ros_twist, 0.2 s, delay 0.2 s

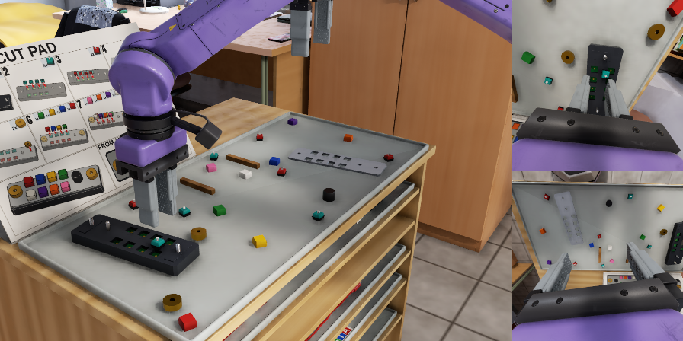R 481 87 268, 0 0 -100, 0 100 0, 94. L 589 409 80, 1 0 -100, 11 99 0, 28. Base. Camera 167 959 469, 39 -81 -43, -90 -43 -1

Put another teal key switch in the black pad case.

right_twist: {linear: {x: 0.000, y: 0.000, z: 0.000}, angular: {x: 0.00, y: 0.00, z: 0.00}}
right_gripper: {position: 0.094}
left_twist: {linear: {x: 0.045, y: -0.169, z: -0.061}, angular: {x: 0.02, y: -0.02, z: -0.41}}
left_gripper: {position: 0.028}
cmd_vel: {linear: {x: 0.000, y: 0.000}, angular: {z: 0.00}}
